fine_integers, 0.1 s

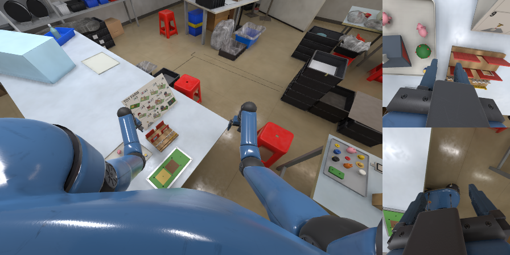R 606 -185 198, 0 0 -100, 0 -100 0, 94. L 459 494 142, 0 -1 -100, 87 -50 0, 38. Base. Camera 97 15 951, 51 12 -85, 23 -97 0
60558,-18490,19778,-31410,1,0,9400,45943,49443,14161,27102,15743,-68,3823,0,0,0

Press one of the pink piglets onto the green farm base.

60583,-18477,19758,-31417,1,4,9400,43627,52902,10424,25291,18648,-19,3823,2,5,1
